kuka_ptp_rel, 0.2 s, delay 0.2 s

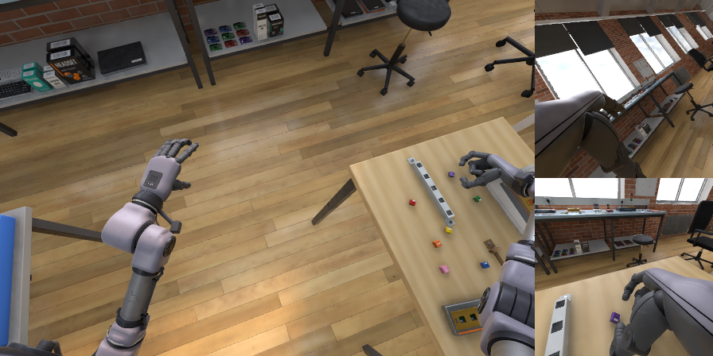R joints 36 38 55 63 -69 -3, 600 -514 24, 2 53 -85, 98 -18 -9, 23, tips 16 20 108, 23 72 110, 5 44 74, -11 40 66, -27 38 59. L joints -25 11 138 7 -36 6, 427 271 108, 63 -10 -77, -77 5 -63, 96, tips 15 12 123, 26 -105 124, 5 -106 125, -16 -106 122, -40 -102 103. Torso joints 455. Base. Camera 215 11 683, 36 7 -93, 20 -98 0

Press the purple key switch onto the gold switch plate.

R: PTP_REL {A1 -0.86, A2 -0.56, A3 0.26, A4 -0.34, A5 1.15, A6 0.38}
R: GRIP(15.3)
R: SET_thumb({thumb_x 0.0, thumb_y 3.0, thumb_z 0.0})
R: SET_index({index_x 0.0, index_y -3.0, index_z 0.0})
L: PTP_REL {A1 0.06, A2 -0.21, A3 0.01, A4 0.09, A5 -0.08, A6 -0.25}
